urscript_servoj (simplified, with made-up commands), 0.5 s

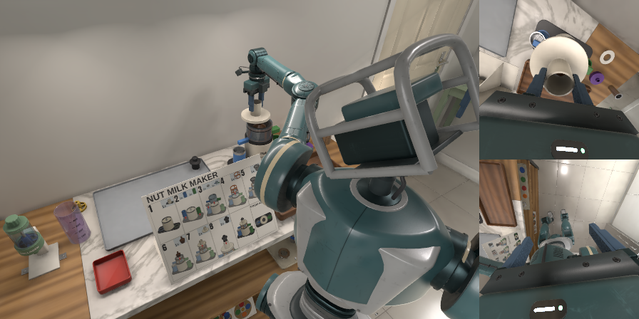R joints 160 24 -116 84 -30 106 -126, 333 -116 1419, 0 0 -100, 0 -100 0, 110. L joints 104 17 86 55 79 97 14, 438 614 1161, 0 -1 -100, 100 -6 0, 47. Torso joints 483. Base. Camera -435 -61 1734, 59 52 -62, 66 -75 0
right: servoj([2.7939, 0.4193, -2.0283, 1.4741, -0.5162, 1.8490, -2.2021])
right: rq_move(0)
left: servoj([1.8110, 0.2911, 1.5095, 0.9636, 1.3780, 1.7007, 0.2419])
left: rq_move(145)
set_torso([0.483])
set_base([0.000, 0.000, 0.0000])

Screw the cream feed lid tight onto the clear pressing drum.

left: servoj([1.7572, 0.2777, 1.5502, 0.9392, 1.4128, 1.6568, 0.2899])
left: rq_move(159)
